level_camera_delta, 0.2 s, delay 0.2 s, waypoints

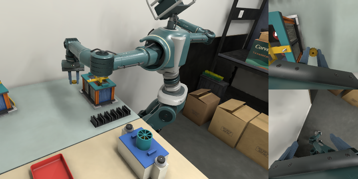R 345 396 1530, 0 100 0, 97 0 -23, 110. L -283 484 881, 0 100 0, -96 0 -29, 25. Base. Camera 613, 5 49 87, 99 -11 0

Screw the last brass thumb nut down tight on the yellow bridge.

R500500500 L566469518501470500475 B500500500
